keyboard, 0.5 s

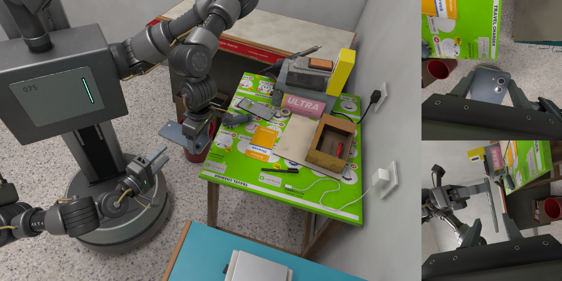R -136 663 517, 56 0 83, 0 100 0, 47. L -28 659 565, -1 100 1, -49 0 -87, 72. Camera 818, 1 76 65, 100 -1 0

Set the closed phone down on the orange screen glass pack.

R> a14 s21 z3 L> d69 f8 w89 i4 q19 j5 x5
